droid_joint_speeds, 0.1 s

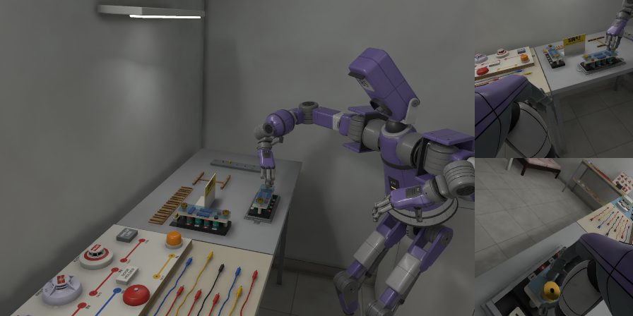R joints 118 88 -100 106 121 -59 -63, 411 -334 910, 0 1 -100, 35 94 1, 32, tips 15 23 124, 24 70 125, 6 70 126, -10 41 65. L joints 115 96 -73 115 129 -73 -13, 361 297 1062, -27 -32 -91, -76 64 0, 96, tips 15 12 123, 21 -106 124, 4 -106 125, -13 -107 122. Torso joints 399. Base. Camera 1234 985 1582, -42 -84 -35, -90 43 5

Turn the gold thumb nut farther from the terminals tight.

[-0.03, -0.69, 0.00, -0.75, 0.33, -1.22, -1.72, 0.66, 0.000, 0.000, 0.000, 0.000, 0.000, 0.000, 0.000, 0.000, 0.000, 0.000, 0.000, 0.000, 0.00, 0.00, 0.00, 0.00, 0.00, 0.00, 0.00, 0.00, 0.000, 0.000, 0.000, 0.000, 0.000, 0.000, 0.000, 0.000, 0.000, 0.000, 0.000, 0.000, -0.001, 0.000, 0.000, 0.00]
